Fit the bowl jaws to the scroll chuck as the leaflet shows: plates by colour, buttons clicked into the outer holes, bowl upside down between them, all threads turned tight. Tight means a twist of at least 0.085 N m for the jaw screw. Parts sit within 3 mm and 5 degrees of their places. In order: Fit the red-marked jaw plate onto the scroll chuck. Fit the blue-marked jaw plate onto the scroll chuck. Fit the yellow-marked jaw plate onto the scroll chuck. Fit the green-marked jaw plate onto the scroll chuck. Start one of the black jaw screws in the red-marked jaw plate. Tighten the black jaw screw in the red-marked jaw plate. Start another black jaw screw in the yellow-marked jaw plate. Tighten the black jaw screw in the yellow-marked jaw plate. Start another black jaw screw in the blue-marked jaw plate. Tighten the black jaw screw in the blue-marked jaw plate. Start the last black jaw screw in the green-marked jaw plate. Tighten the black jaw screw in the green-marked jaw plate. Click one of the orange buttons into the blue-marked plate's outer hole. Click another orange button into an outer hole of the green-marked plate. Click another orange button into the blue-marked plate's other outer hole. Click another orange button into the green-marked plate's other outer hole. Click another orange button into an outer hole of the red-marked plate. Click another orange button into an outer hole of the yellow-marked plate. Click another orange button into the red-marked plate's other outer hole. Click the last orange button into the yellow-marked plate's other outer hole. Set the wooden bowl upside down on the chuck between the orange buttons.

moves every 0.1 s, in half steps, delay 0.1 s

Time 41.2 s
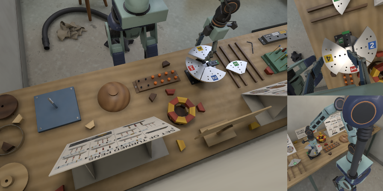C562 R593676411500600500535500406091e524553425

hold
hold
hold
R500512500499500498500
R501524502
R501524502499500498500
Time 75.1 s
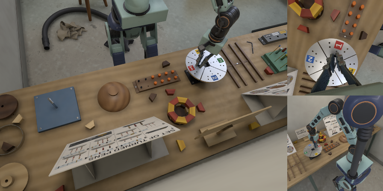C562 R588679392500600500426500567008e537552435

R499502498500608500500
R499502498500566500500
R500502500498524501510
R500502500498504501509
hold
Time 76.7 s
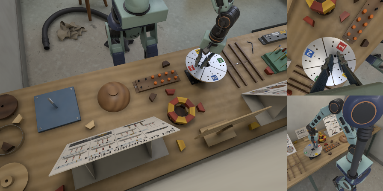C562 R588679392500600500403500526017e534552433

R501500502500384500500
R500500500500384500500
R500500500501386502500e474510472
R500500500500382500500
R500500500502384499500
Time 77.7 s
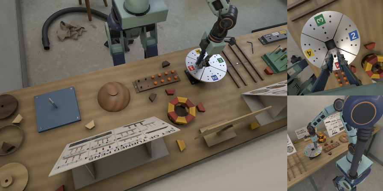C562 R588679393500600500534500406017e522557419

R500500500502382499500e470524463
R500500500500384500500
R500500500500384500500
R501500502500384500500
R500502500500384500500e473532464
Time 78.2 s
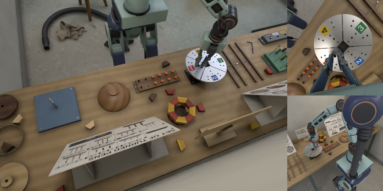C562 R588679393500600500599500487017e515563410

R498502501500390500500
R499500498500432500500
R500500500500474500483
hold
hold
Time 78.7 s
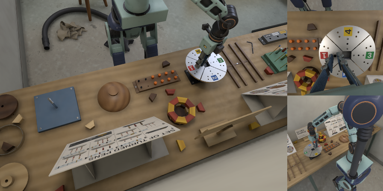C562 R588679393500600500582500558014e510569404

hold
hold
hold
hold
hold
R500500500500550500500
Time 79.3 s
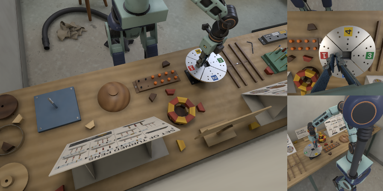C562 R588679393500600500582500558008e510569404

R500500500500598500500
R500500500500614500500
R500500500500616500500
R500500500498616501500e527476530
R500500500499618503500
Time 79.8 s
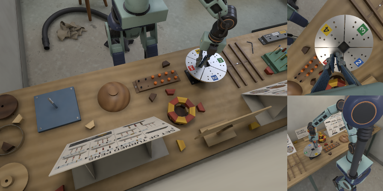C562 R588679392500600500599500483008e515563411

R500500500500616500500
R500500500500616500500
R500500500498616501500
R500500500499618503500
R500502500500618500500
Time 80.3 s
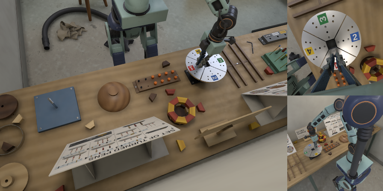C562 R588679392500600500520500402008e522557419

R500502500500616500500
R500502500498616501500
R500502500498618501500
R500502500498616501500e520496520
R500502500500616500500
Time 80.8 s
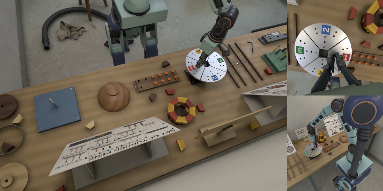C562 R588679392500600500422500438008e529554427

R499502498500616500500
R499502498500616500500
R499502498498616501500
R499502498498614501500
R499502498498616501500
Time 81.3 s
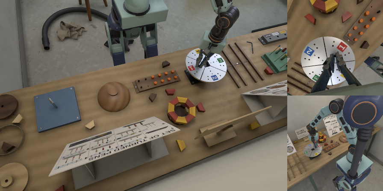C562 R588679392500600500408500540008e534552433

R499502498498618501500
R499502498498618501500
R499502498500608500500
R499502498500568500500
R499502498499524503510
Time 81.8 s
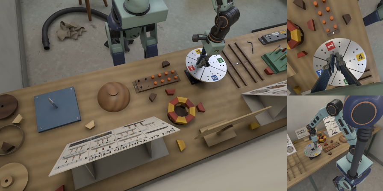C562 R588679392501600500481500598008e540552439

R499502498499504503509
hold
hold
hold
hold
R501500502500452500500
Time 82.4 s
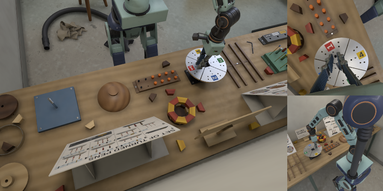C562 R588679392499600500491500600017e541552439

R501500502502404499500
R500500500502384499500e474500472
R499500498502382499500
R500500500500382500500
R503500501500386500500
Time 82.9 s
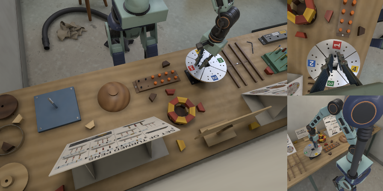C562 R588679392500600500423500563017e537552435

R501500502502384499500
R499500498502382499500
R500500500502382499500
R501500502500384500500
R500500500500386500500e474510472
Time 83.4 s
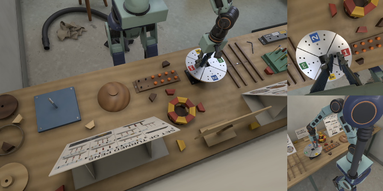C562 R588679392500600500408500461017e531553429

R500500500500386500500
R499500498502384499500
R501500502503384501500
R500500500500384500500
R500500500500384500500
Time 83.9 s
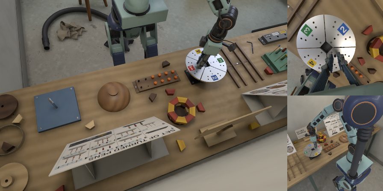C562 R588679393500600500492500400017e525556422

R498500501500384500500
R502500499500382500500e471522465
R500502500500384500500
R500502500502386499500
R500500500502382499500
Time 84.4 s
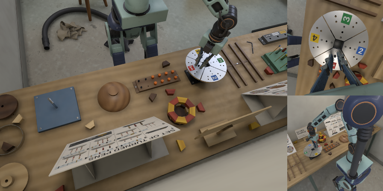C562 R588679392500600499584500446017e517561414

R500500500500384500500
R500500500500382500500
R501500502500392500500
R500500500500432500500
R500502500500476500483
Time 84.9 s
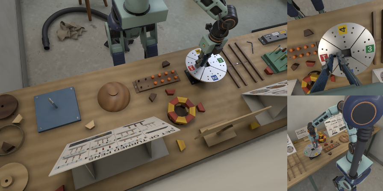C562 R588679393500600500588500548017e511568405

R500500500500496500500
R500500500
hold
hold
hold
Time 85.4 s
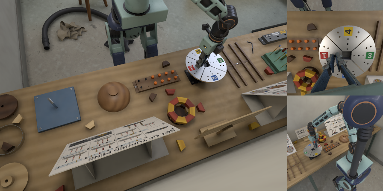C562 R588679392500600500582500558008e510569404

hold
hold
R500500500500548500500e508492507
R500500500500596500500
R500500500500616500500
R501500502500616500500
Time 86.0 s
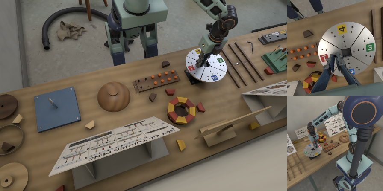C562 R588679392500600500597500526008e512566407

R501500502498616501500
R501502502498616501500
R501502502500616500500
R500502500500616500500
R500502500501614502500e524486524
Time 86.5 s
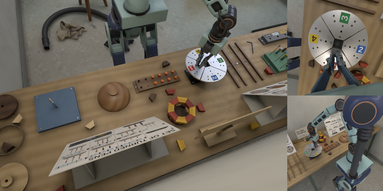C562 R588679392500600500567500426008e519559416

R500502500501616502500
R500502500500618500500
R500502500498618501500
R500502500498616501500
R500502500498616501500
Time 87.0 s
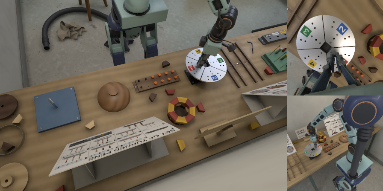C562 R588679392500600500467500406008e526555424

R500502500500616500500
R500504500500616500500
R500504500500616500500e519496518
R500504500498616501500
R500504500498616501500
